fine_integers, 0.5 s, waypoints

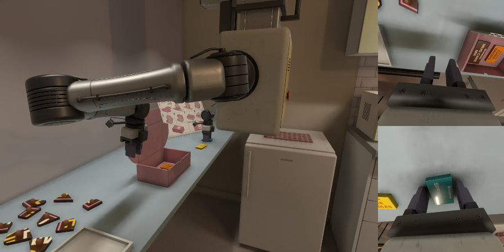R 406 -663 874, 0 0 -100, 9 -100 0, 61. L 411 128 1046, 13 0 -99, 2 -100 0, 26. Base. Camera -111 760 1347, 41 -88 -24, -91 -42 0
40614,-66350,87422,31355,1485,13,6121,41061,12809,104575,31320,312,2120,2618,0,0,0

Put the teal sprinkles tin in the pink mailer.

40610,-66300,87415,31344,1455,40,4221,41003,12827,104593,31346,299,1976,2618,-29,3,1
